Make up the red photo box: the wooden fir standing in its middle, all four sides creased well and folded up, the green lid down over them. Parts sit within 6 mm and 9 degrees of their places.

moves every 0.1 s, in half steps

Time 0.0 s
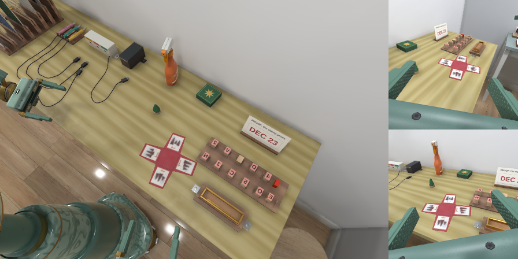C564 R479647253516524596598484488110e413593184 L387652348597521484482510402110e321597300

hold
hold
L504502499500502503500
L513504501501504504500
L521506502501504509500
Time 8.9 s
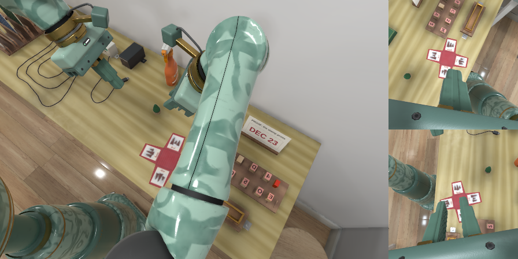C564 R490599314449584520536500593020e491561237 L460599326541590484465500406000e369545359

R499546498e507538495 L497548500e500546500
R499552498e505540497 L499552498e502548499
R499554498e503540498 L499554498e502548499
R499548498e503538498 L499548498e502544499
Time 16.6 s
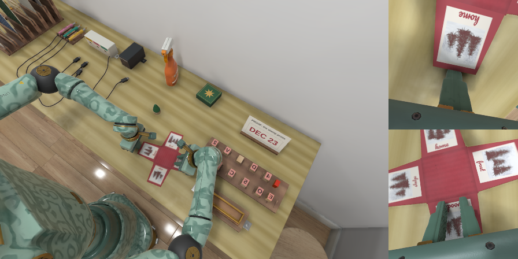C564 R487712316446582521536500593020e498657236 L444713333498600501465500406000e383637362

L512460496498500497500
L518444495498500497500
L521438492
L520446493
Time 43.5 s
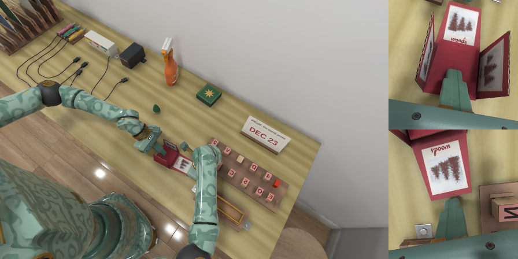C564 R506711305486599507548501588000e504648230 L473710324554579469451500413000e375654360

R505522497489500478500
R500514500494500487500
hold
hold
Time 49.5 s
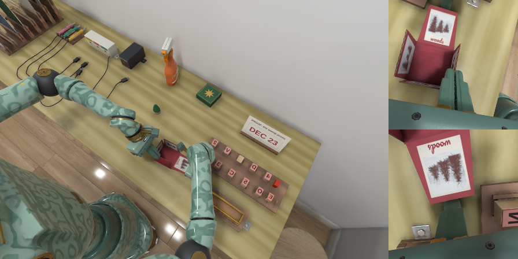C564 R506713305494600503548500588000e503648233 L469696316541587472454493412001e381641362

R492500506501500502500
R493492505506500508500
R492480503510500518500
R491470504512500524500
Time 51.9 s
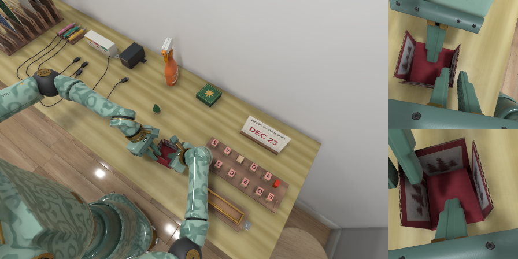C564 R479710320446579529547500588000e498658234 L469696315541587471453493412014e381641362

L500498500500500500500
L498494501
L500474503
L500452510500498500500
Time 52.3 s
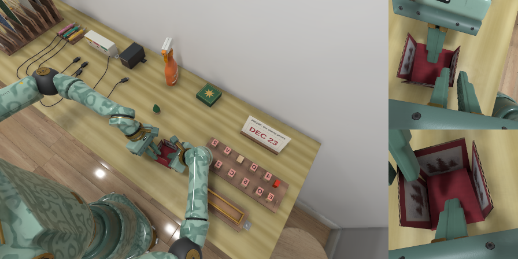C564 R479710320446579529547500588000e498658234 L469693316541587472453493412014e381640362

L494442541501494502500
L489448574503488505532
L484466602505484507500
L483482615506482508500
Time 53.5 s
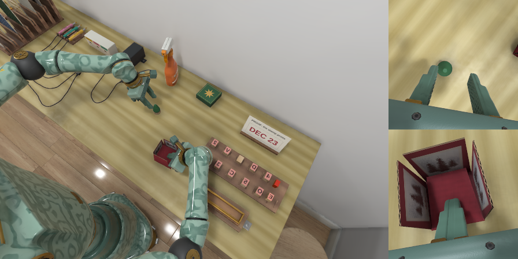C564 R479710320446579529547500588000e498658234 L459691377536593494485499401046e368630370

L496528525
hold
hold
hold
hold
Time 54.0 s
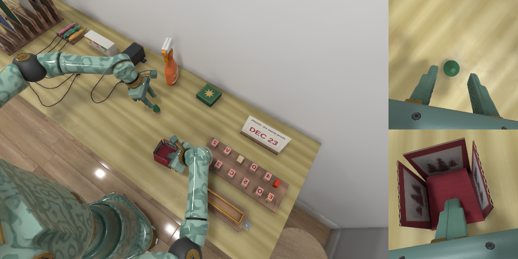C564 R479710320445579529547500588000e498658234 L459693379536593495487500401046e369632370

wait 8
L499498498
hold
hold
hold
R499494498 L506518498500500500496
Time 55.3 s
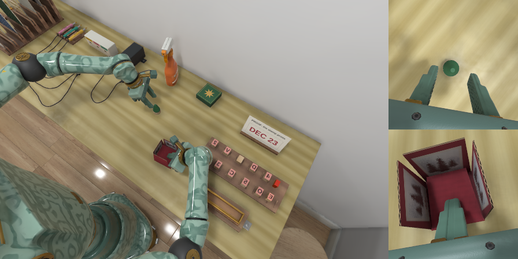C564 R479710320445579529547500588000e498658234 L459693378536593495487500401045e369632370

R502484496499498498500 L510536498
R514474492499498496500 L509544499501500502496
R527470486497498492500 L504542499
R540476477495500489500 L500538497500500500500
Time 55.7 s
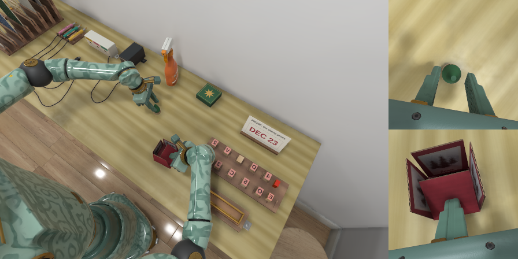C564 R483705318448581527546500589000e500655233 L461703378535594495487500401038e372636368

R551484472493500490500 L497532500500500500496
R548472474494500492500 L499522498
R542452476496500491500 L500510500500500500496
R542438473 L500502500
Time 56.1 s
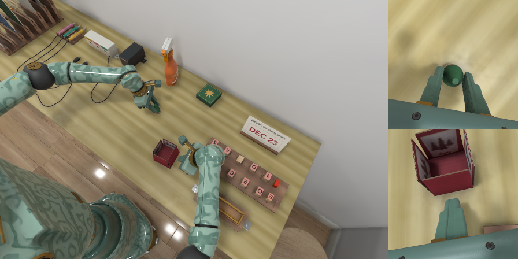C564 R492698313454585524547500588000e503649229 L461706378535594495487500401030e372639367

R547434467 L499500498500500500496
R551436464500500503500
R548440464 L499500498500500500496
R538454471
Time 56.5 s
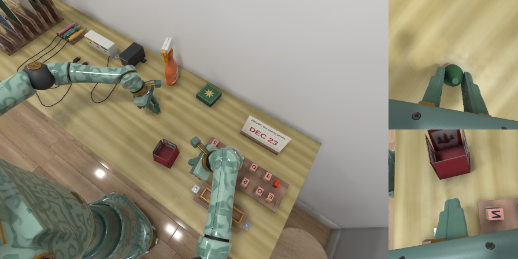C564 R502687306454585524547500588000e506642224 L461707378535594495487500401026e372639367

R527466479
R515482490
R505494497
hold
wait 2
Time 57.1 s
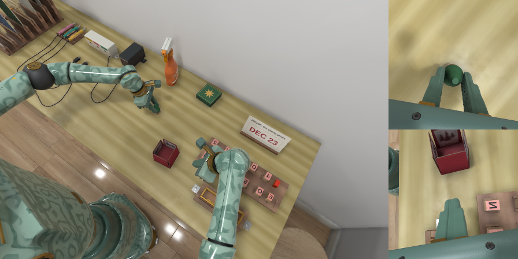C564 R505682303453585524547501588000e507639222 L461707378535594495487500401026e372639367

L499474496
L504450488500502500500
L511436460500508500500
L518436431500512500500
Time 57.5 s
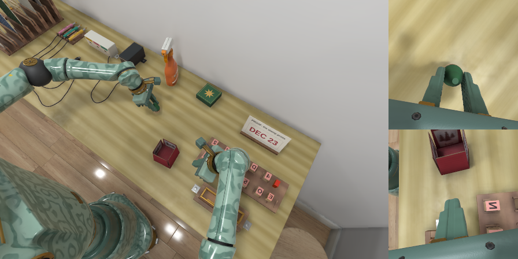C564 R505682303453585524547501588000e507639222 L462699375535594494484500401026e372635368

L523436415500516500500
L524440412500516500500
L524446409499518498500
L524454405499518498500
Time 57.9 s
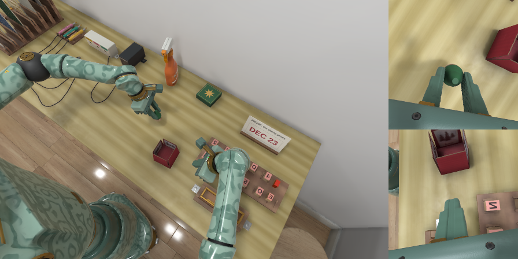C564 R505682303453585524547501588000e507639222 L467686356534593491473500404026e376628367

L526468401498518501500
L526484398498518501500
L527494396500520500500
L526500398500520500500
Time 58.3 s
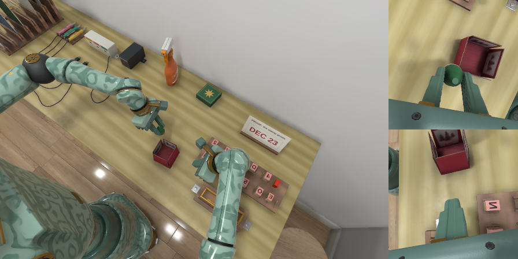C564 R505682303453585524547501588000e507639222 L472682335532594486460500408026e385626362

L522500416499516498500
L513502439499510498500
L507500468
L502500489500502500500
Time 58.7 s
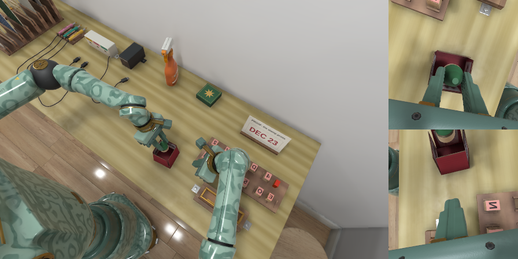C564 R505682303453585524547501588000e507639222 L476682322531593483453500412026e391626357

hold
hold
L497518502
L498538504
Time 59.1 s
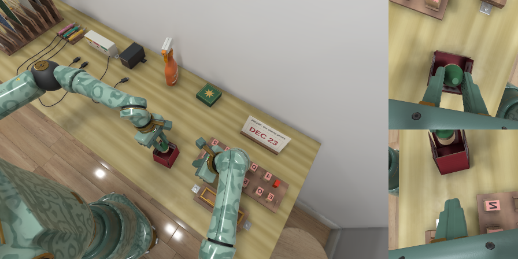C564 R505682303453585524547501588000e507639222 L476685322531593483453500412026e391627357

L498552504
L498556501
L499556498
L499556498
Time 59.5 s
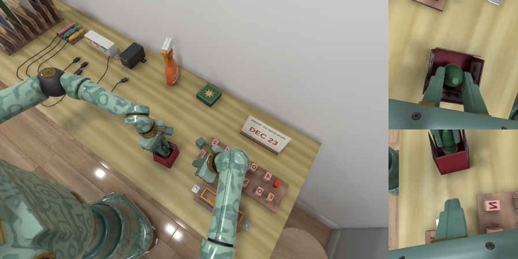C564 R505682303453585524547501588000e507639222 L476697322531593483453500412026e391634356

L499552498
L500546500
L499534498
L497522500500500500510
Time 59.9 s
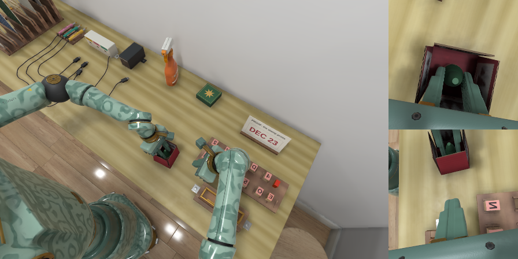C564 R505682303453585524547501588000e507639222 L476706322531593483453500412026e391639354

L497510500500500500507
hold
hold
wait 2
L500474500
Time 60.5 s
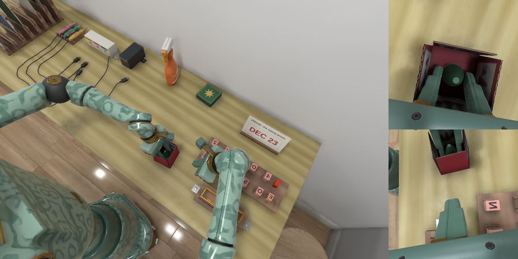C564 R505682303453585524547501588000e507639222 L476707322531593483453500412033e391640354

L500444500
L500416500
L500406500
L500416500
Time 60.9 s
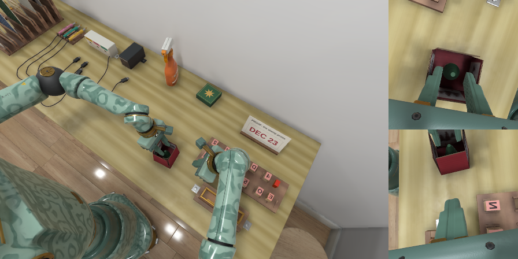C564 R505682303453585524547501588000e507639222 L476692323531593483453500412033e391631357

L499438498
L500466500
hold
hold
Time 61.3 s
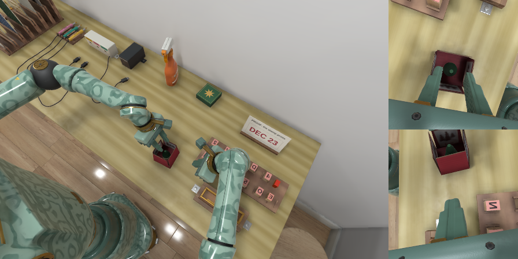C564 R505682303453585524547501588000e507639222 L476683323531593483453500412033e391626357

L499500498
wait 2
B501499498
B504496492
B508492483
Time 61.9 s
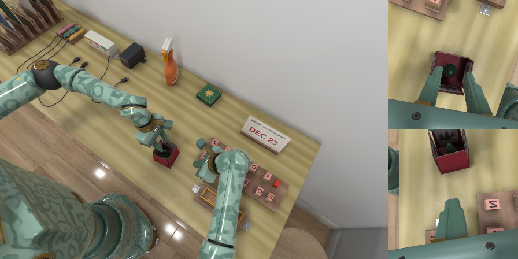C564 R506682302454585524548501588000e508639221 L477683322531593483452500412033e393626357

R503500498501500502500 B512488474
B516484466
B519481460
B521478455
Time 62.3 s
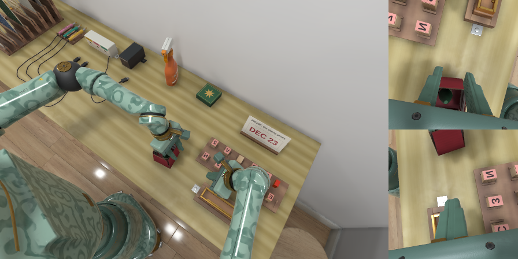C564 R520682290456585529555500583000e513639209 L492683313529593480444500417033e412626356

B523476453
B523476452
B522477453
B520479457
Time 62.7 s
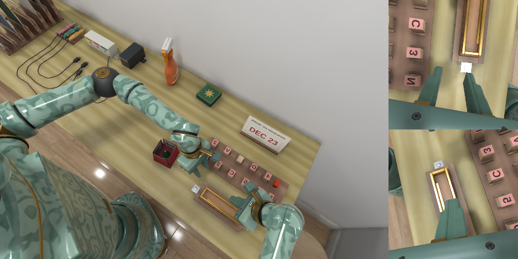C564 R539682270460585535566501575000e521639191 L514683296526594476433500426033e440626350

B518481461
B516484467
B512488475
B508492484
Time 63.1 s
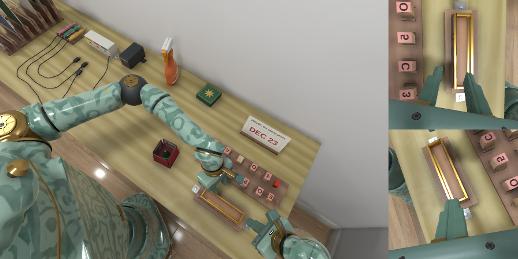C564 R550682254463585539573501568000e524639177 L528683282523594474426500433033e459626343

B504497492
hold
R497498502
hold
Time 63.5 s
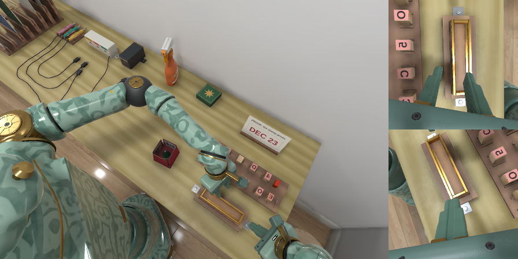C564 R551682253464585539574501567000e524639176 L529683281523593473425500434033e462626343

hold
hold
hold
hold
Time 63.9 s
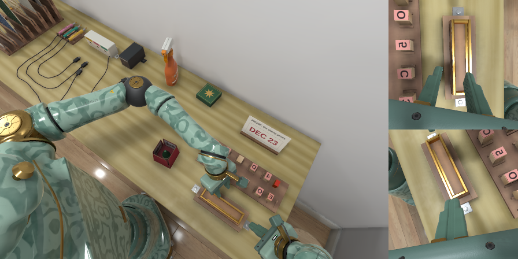C564 R551682253464585539574501567000e524639176 L529683281523593473425500434033e462626343

L499502523500490497540
L499506547499480496540
L498510570500472493540
L497512583500466493536
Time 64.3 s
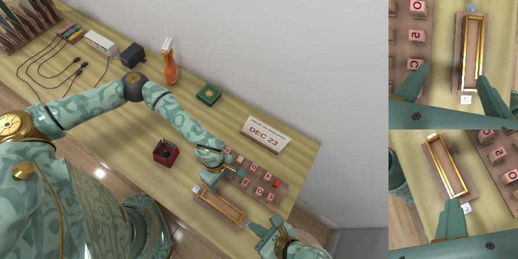C564 R551682253464585539574500567000e524639176 L529685289529593476434502425073e458627349

L497512590500462493500
L496512591501462492500
L497512593501462492500
L497512593501462492500
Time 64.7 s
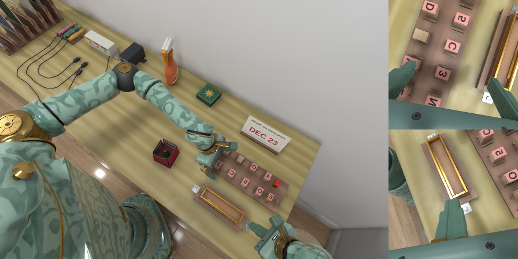C564 R551682252464585539574500567000e524639176 L529687308540591486457505410110e449629359

L497512593500462493500
L497512593500462493500
L496512596501462492500
L495512594501462492500
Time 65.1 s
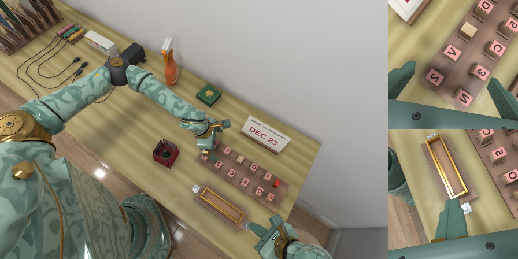C564 R551682252464585539574500567000e524639176 L529690328547588498484507402110e441631366

L495510594501462492500
L494512595501462492500
L494512595501462492500
L495512594500462490500
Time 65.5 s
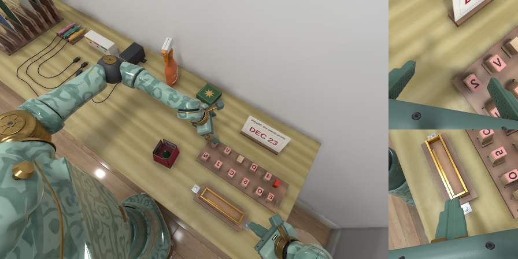C564 R551682253464585539574500567000e524639176 L528692348551585512512507401110e434634370

L494512595500460490500
L494512592501462492500
L492512593501462492500
L492512593501462492500
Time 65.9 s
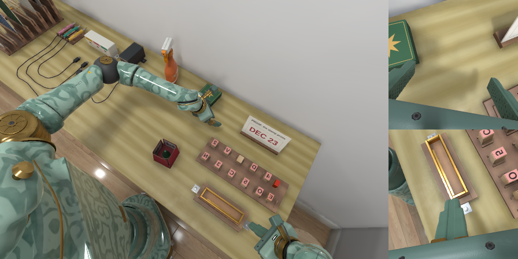C564 R551682253464585539574500567000e524639176 L527695368551582527539505408110e430637372

L492510593501462492500
L491512595501462492500
L490512593501462492500
L491510587501464492500
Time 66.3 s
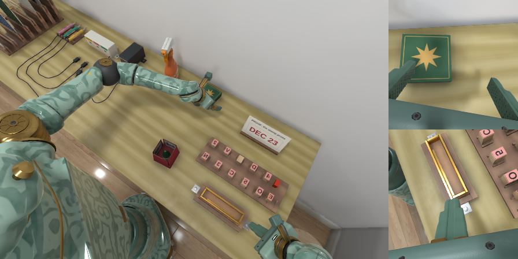C564 R551682253464585539574500567000e524639176 L525698388547579541563502422110e429640372

L493508573500470493500
L495506552501478494500
L497502527500488497500
L499500508
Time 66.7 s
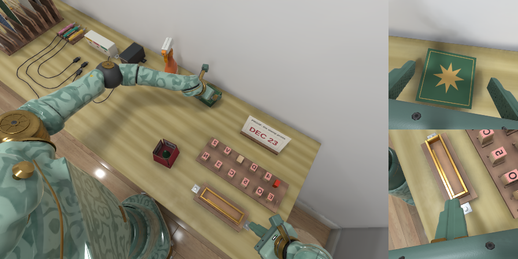C564 R551682253464585539574501567000e524639176 L524700400542577548575500434110e430641371

hold
hold
L499520506500498500496
L500540510500496500500
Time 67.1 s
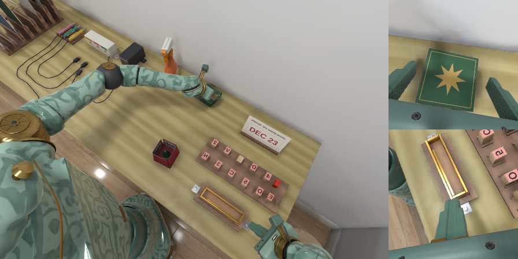C564 R551682252464585539574500567000e524639176 L524702401542577548576500435106e430642370

L499548508500498500496e514518488
L498540501e510510490
L497524500502500499496e507504495
L499512498e505504497
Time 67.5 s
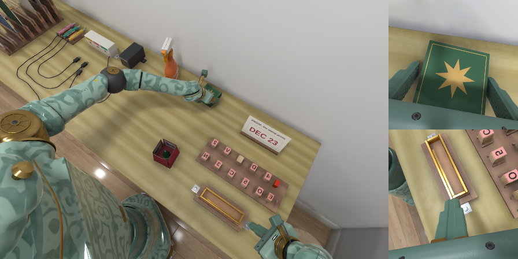C564 R551682253464585539574500567000e524639176 L524710401541577549577500436098e432645368

L502502499500500500496
hold
L499498498500500500496
hold
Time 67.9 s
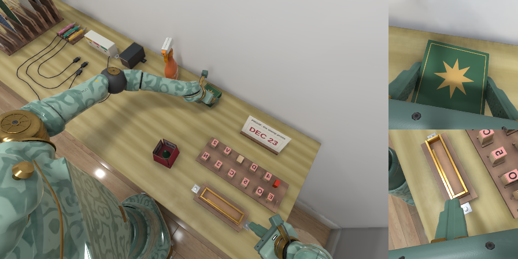C564 R551682253464585539574501567000e524639176 L524710401541577549576500436090e433645368

L497498500500500500496
hold
L499494498
L495478493500504500500
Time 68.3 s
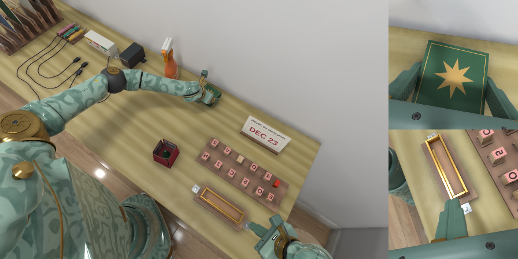C564 R551682253464585539574501567000e524639176 L524709401542577549576500435090e433645368

L488462486500510500500
L474468470500520500500
L461488452500532500500
L454498442500538500500
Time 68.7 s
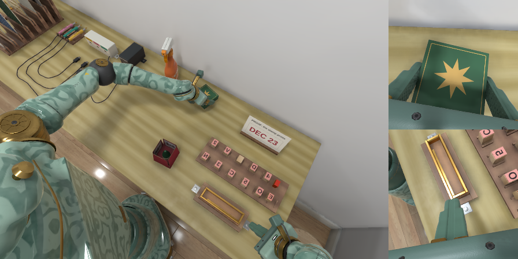C564 R551682253464585539574501567000e524639176 L518704394549576542564500423090e423641374

L455500439500538500500
L455500439500538500500
L455500439498540501500
L453498440497540500500
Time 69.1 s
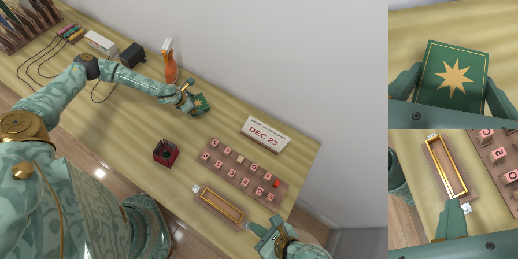C564 R551682253464585539574501567000e524639176 L509704381559577527541501409090e410640378

L452496439499538498500
L452486439500538500500
L452472439500540500500e449470511
L453452440498540501500e446460511
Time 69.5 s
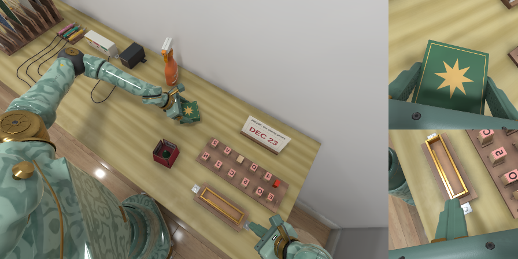C564 R551682253464585539574501567000e524639176 L499700368564576510514501401090e398636381

L452436439498540501500e447456508
L452432439498538501500
L452442439500538500500
L452462439500540500500
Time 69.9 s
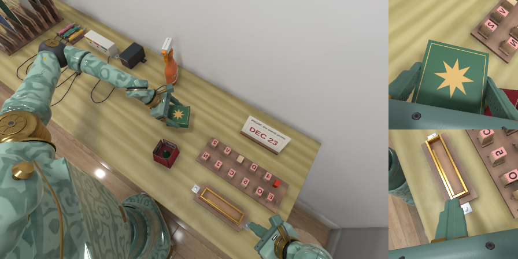C564 R551682252464585539574501567000e524639176 L488688356564577492487501401090e388629382

L449480438499540498500
L450492440497540500500
L453500443498538501500
L460502450500532500500
